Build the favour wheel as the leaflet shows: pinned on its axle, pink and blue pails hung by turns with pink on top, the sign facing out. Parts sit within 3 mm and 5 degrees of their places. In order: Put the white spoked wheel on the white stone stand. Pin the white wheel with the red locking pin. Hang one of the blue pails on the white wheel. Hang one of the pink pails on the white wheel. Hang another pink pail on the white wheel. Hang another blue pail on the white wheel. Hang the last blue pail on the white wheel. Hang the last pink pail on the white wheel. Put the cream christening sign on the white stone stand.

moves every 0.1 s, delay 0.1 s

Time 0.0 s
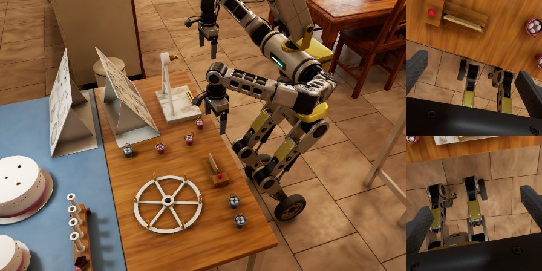C544 R504693581500600500458500591110e517652651 L510708480500600500458500591110e579665462

hold
R500498500 L500498500
R500493500e500493500 L500493500e500493500
R500486500e500485500 L500486500e500485500
R500480500e500480500 L500480500e500480500
R500476500e500479499 L500476500e500478501
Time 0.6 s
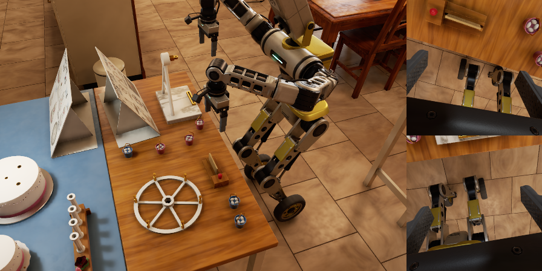C544 R504687581500600500458500591110e517646651 L510703480500600500458500591110e579660462

R500474500e501478499 L500474500e500478501
R500478500e500479500 L500478500e500480500
R500481500e500480500 L500481500e500480500
R500481500e500481500 L500481500e500480500
R500480500e500481500 L500480500e500480500
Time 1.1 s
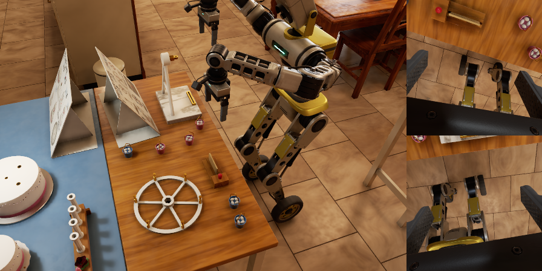C544 R504675581500600500458500591110e517635651 L510690480500600500458500591110e579648462

R500480500e500480500 L500480500e500481500
R500482500e500480500 L500482500e500481500
R500482500e500481500 L500482500e500481500
R500481500e500481500 L500481500e500481500
R500480500e500481500 L500480500e500481500
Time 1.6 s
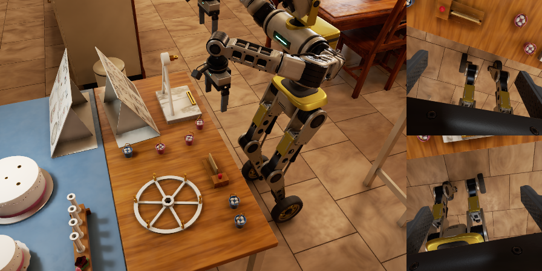C544 R504664581500600500458500591110e517624651 L510679480500600500458500591110e579637462

R500483500e499481500 L500483500e500482499
R500488500e499483501 L500489500e500484498
L500495500
hold
hold
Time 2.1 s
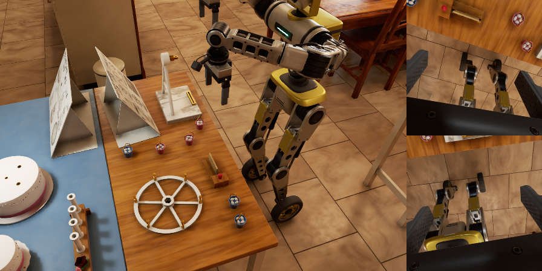C544 R504659581500600500458500591110e517617651 L510674480500600500458500591110e579631462

hold
hold
hold
B504500491
B512500475
B521499459
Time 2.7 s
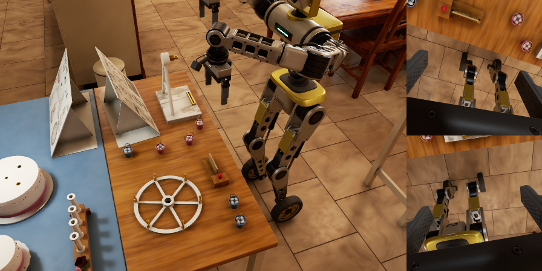C544 R504659582500600500460500592110e518617653 L508674481500600500460500592110e573631462

R497501501 L497501501 B527499446
B530498439
L499500501 B529498440
B526499447
B520499459
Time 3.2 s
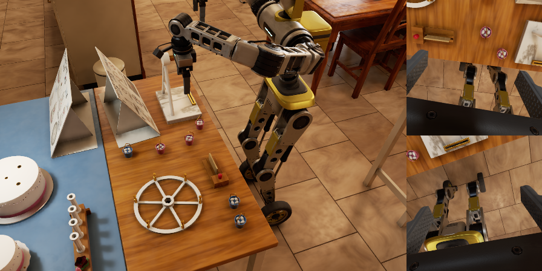C544 R493659599500600500480500598110e522617665 L475674499500600500480500598110e535631467

B512500475
L502499499
R502499499 L503499498
hold
hold
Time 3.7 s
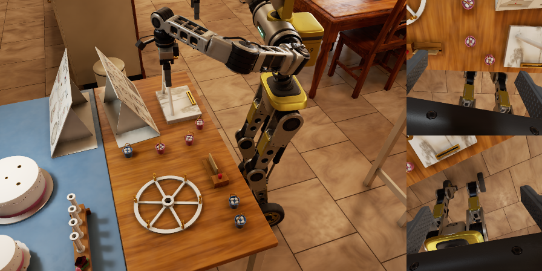C544 R491659604500600500486500599110e523617667 L468674505500600500486500599110e528631468

R499500500
hold
hold
hold
hold
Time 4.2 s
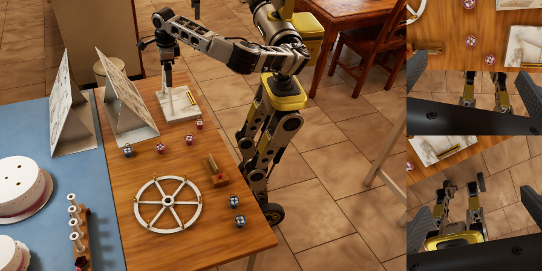C544 R491659604500600500486500599110e523617667 L467674505500600500486500599110e528631468

L501509492500500500462
L503518483500499501500
L504528474500496503500
L503534468499492505500
L503535467498488507500
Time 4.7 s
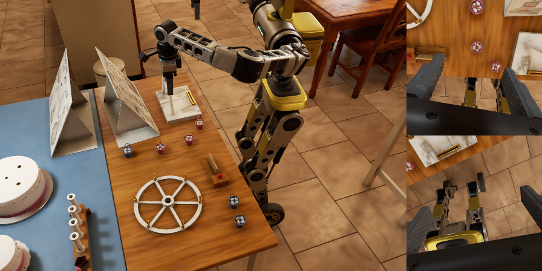C544 R491659604500600500486500599110e523617667 L469685495496600499480500598072e533637459

L503533469497485509500
L503531470497485510500
L503531470496485510500
L503531469495485510500
L502531468495485509500e517510488
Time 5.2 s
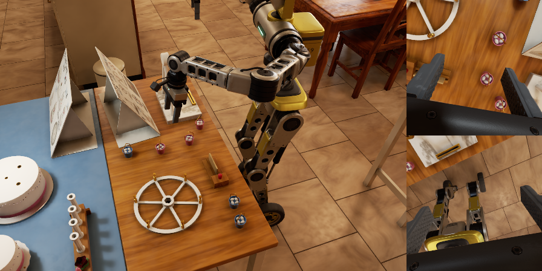C544 R491659604500600500486500599110e523617667 L470703478479597489453500588072e544645449

L502531468495485509500
L503530468494485509500
L503531468493485508500
L503531468493485507500
L504531468492484507500
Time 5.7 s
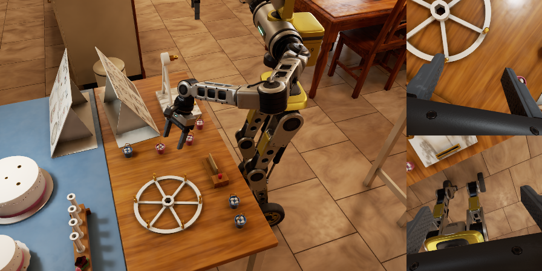C544 R491659604500600500486500599110e523617667 L472721460470591470430500571072e550652445

L505531468492485507500
L505532468492486506500
L505531468493487505500
L504526474495492504500
L502519482498497502500
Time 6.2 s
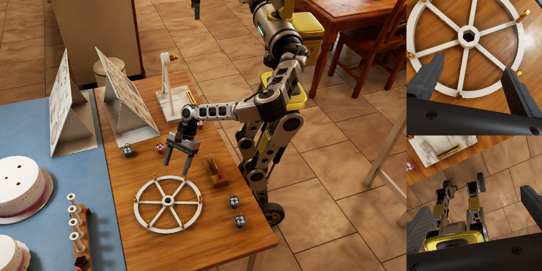C544 R491659604500600500486500599110e523617667 L474737443471582452415500552072e549659445

L502510491
hold
L500500500
hold
L499501499
L496509494e493500503
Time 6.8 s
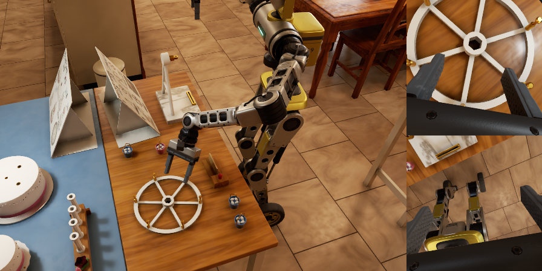C544 R491659604500600500486500599110e523617667 L474740441471582451414500551072e549660445

L492519489
L489527484
L488532481499500500500
L489531481
L490527484
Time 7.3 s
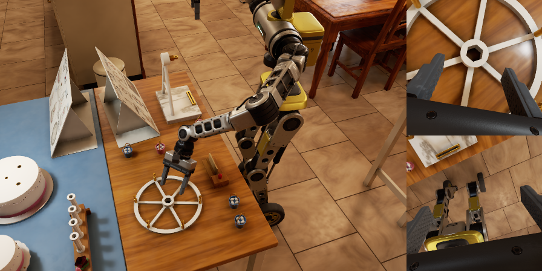C544 R491659604500600500486500599110e523617667 L469753433471582450414501551072e542667449

L492520488
L495513492
L498506496
hold
L500500500
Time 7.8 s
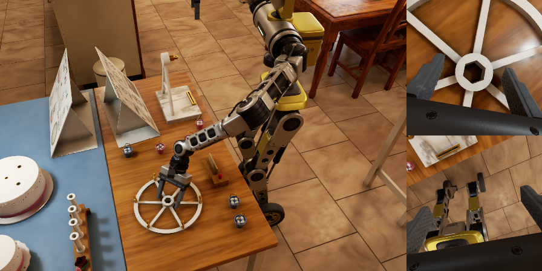C544 R491659604500600500486500599110e523617667 L466761428471582450414501551072e539671452

L500500500500500500460
L500500500500500500460
L500500500500500500460
L500500500500500500461
hold
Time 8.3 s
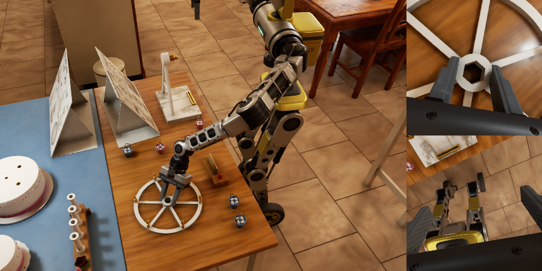C544 R491659604500600500486500599110e523617667 L466761428471582450414500551039e539671452

hold
L501491500
L503480502500499500500
L510469505499496500500
L518462510498492499500
L524458513496486497500
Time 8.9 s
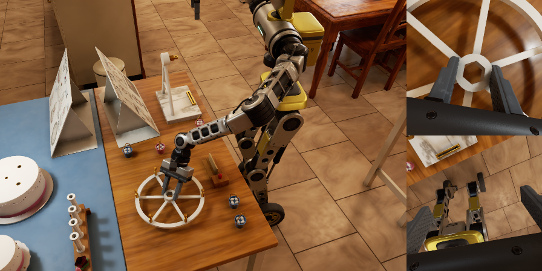C544 R491659604500600500486500599110e523617667 L471749430474581448411502546039e544664448

L527457514494479495500
Re500500499 L528460514494474493500e491483505
L527465514494472492500
L527468514494471491500
L527470514495471491500
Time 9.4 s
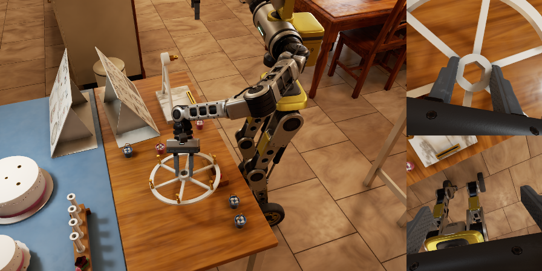C544 R491659604500600500486500599110e523617667 L486728438512576436401516500039e540656450

L528471516496471491500
L529473518497470490500
L529475520498470489500e489494509
L530477522499471489500e489485510
L532481524500471489500e492477510
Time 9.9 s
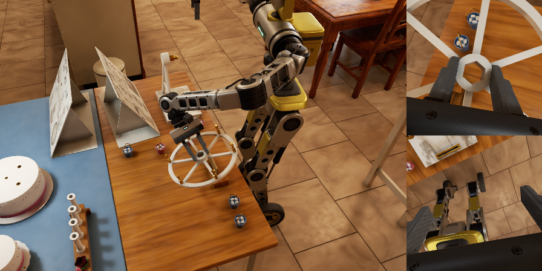C544 R491659604500600500486500599110e523617667 L502714447558566452420532449039e534652454

L532486527501471490500e493477510
L531492530503471490500e496484507
L529499532504471490500e500493502
L525505534505470491500e502504497
L521509537506470491500
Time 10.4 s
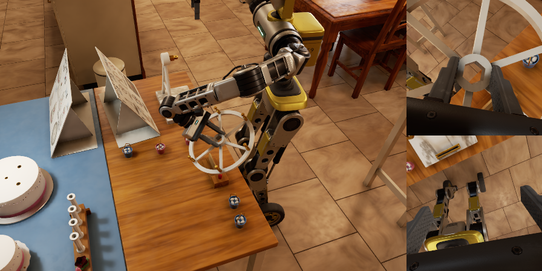C544 R491659604500600500486500599110e523617667 L518711464584554495465547419039e534646456

L516510539507471492500
L511509541507471493500e510520488
L506508544508470493500e516521486
L502506544509470494500e517521486
L498503544509470496500e523520484
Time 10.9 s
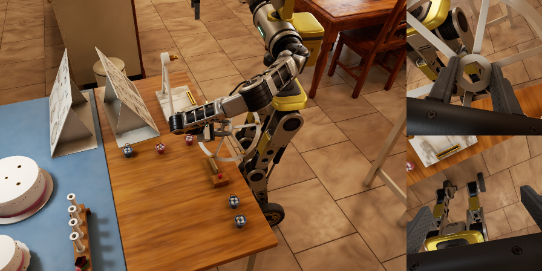C544 R491659604500600500486500599110e523617667 L523716486579540547517560422039e540656450

L495500544510470497500
L493498544510471498500
L491497543510471499500e529512487
L488496542511470500500
L487495540511470500500
